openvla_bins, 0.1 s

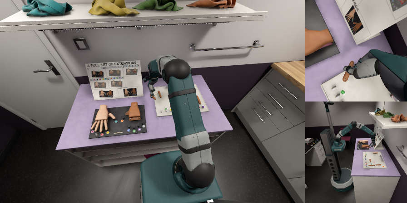R 12 -50 902, 29 91 30, -38 -18 91, 0, tips 43 40 121, 20 47 121, 6 40 64. Base. Head -9 52. Camera 781, 0 -62 -78

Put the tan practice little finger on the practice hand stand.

119 136 122 128 102 96 0 128 128 128 128 128 128 128 128 128 128 128 128 128 128
